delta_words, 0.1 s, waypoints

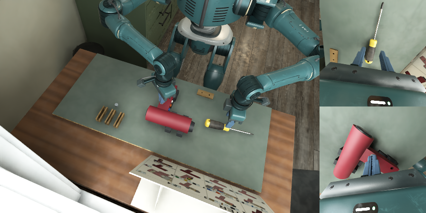R 35 753 506, 0 100 -1, -48 0 88, 1. L 296 750 414, 0 100 0, -23 0 -97, 42. Base. Camera 839, 3 85 53, 100 -3 0

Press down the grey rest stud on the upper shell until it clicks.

R right 0 tipaway 0 close 1 L right 0 tipaway 0 B500500501
